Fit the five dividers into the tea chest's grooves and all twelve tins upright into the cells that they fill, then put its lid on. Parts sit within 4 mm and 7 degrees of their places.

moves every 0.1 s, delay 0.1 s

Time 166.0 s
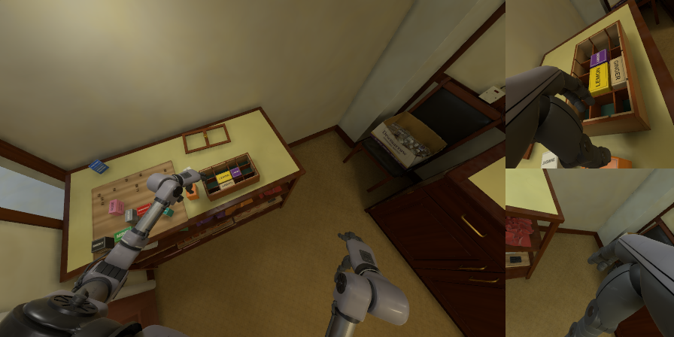C562 R584675258500600500534500594096t515488623i526605624m505606625r484606622l460602603e540657171 L433705332500600501429501430062t515492624i524415625m505415625r489460566l473463559e396645238

L454503475499531499500
L453504474499532499500
L453504475499531500500
L455504475499530500500
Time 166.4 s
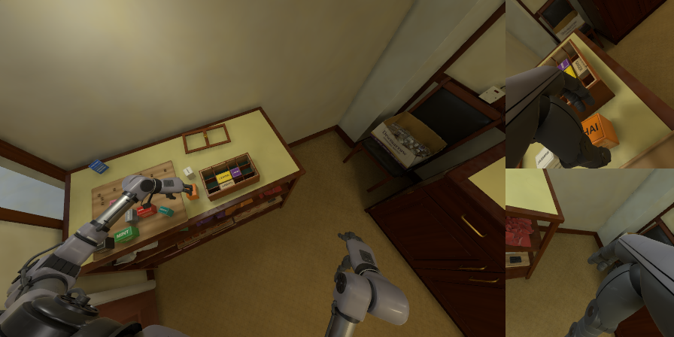C562 R583675258500600500534500594096t515488623i526605624m505606625r484606622l460602603e540657171 L414706321500600501404500471062t515492624i524415625m505415625r489460566l473463559e376628242

L457505476499529500500
L462506480499525500500
L470506484499520501500
L479508489499514501500
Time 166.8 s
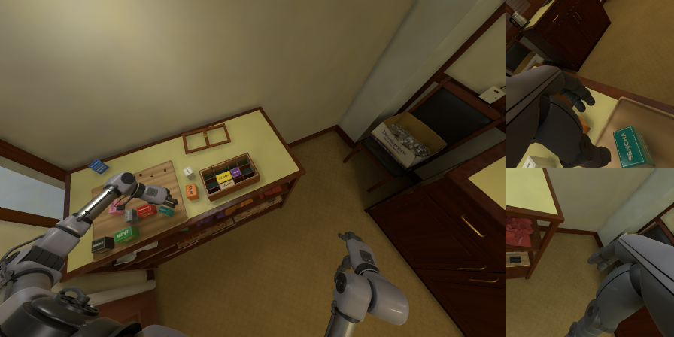C562 R583675258500600500534500594096t515488623i526605624m505606625r484606622l460602603e540657171 L395708310501600501401501517062t515492624i524415625m505415625r489460566l473463559e373622246

L486509493499508501500
L493506497499503501500
hold
hold
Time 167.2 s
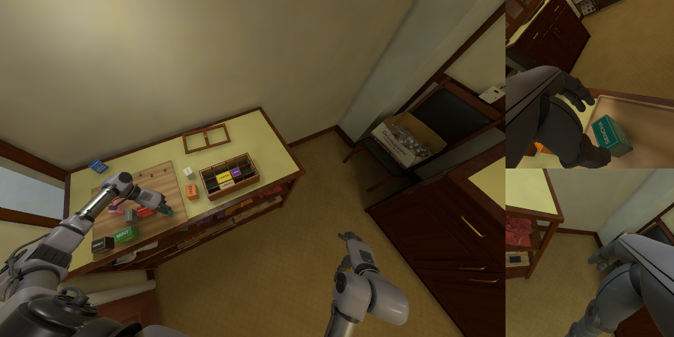C562 R584675258500600500534500594096t515488623i526605624m505606625r484606622l460602603e540657171 L390711307500600501404500528062t515492624i524415625m505415625r489460566l473463559e375624247

hold
L500504501
L500509502
L501514502
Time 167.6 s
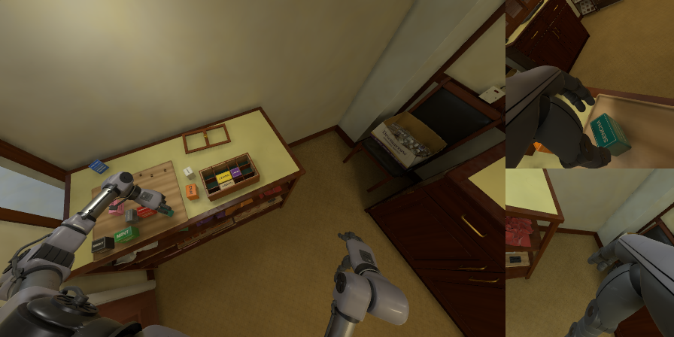C562 R584675258500600500534500594096t515488623i526605624m505606625r484606622l460602603e540657171 L390713307500600500404500527062t515492624i524415625m505415625r489460566l473463559e376626248

L500516501t500498500i500502500m500502500
L500515500t500495500i500505500m500505500
L500512500t500495500
L500507500t500495500i500505500m500505500
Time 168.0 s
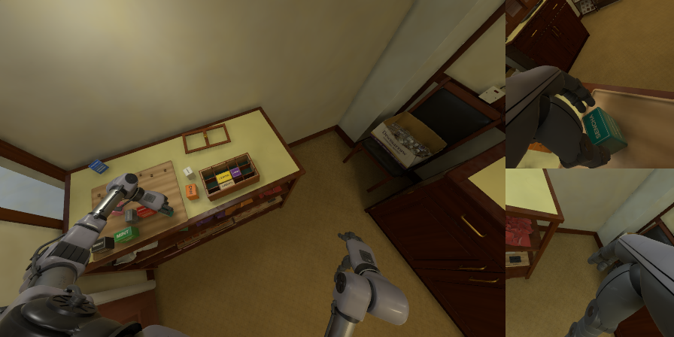C562 R584675258500600500534500594096t515488623i526605624m505606625r484606622l460602603e539657171 L390719307500600500404500527057t515489624i524418625m505418625r489460566l473463559e381630249

L500504500t500496500i500505500m500505500
Lt500496500i500505500m500505500
Lt500496500i500505500m500505500
Lt500499500i500501500m500501500
Lt500492499i500503499m500503499r500500499l500500499
